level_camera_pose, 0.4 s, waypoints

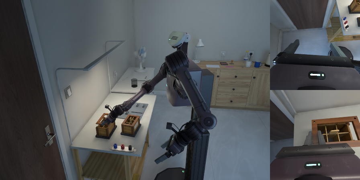R -304 907 1369, -71 67 20, 26 0 96, 19. L 98 678 745, -66 73 18, 35 8 93, 110. Base. Camera 1055, -2 41 91, 100 4 0
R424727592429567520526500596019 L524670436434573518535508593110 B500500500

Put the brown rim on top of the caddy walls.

R422730594429567520526499597000
